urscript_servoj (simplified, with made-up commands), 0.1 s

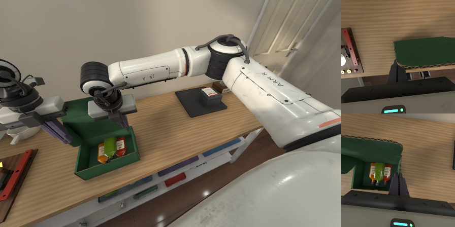R joints 101 13 -97 93 -100 84 89, 517 -13 186, 35 -4 -94, -14 -99 0, 2. L joints 112 31 -116 81 -69 79 42, 538 194 187, 1 0 -100, -4 -100 0, 2. Torso joints 395. Base. Head -27 43. Camera 144 -38 549, 65 -33 -69, -46 -89 0
right: servoj([1.7559, 0.2281, -1.6977, 1.6274, -1.7528, 1.4604, 1.5534])
right: rq_move(251)
left: servoj([1.9497, 0.5428, -2.0229, 1.4118, -1.2094, 1.3797, 0.7256])
left: rq_move(251)
set_torso([0.395])
set_base([0.000, 0.000, 0.0000])
set_head([-0.4774, 0.7549])

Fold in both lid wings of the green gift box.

right: servoj([1.7608, 0.2114, -1.7788, 1.8158, -1.9541, 1.4602, 1.8295])
right: rq_move(255)
left: servoj([2.0093, 0.6758, -2.0752, 1.7244, -1.4021, 1.1879, 0.9649])
left: rq_move(255)
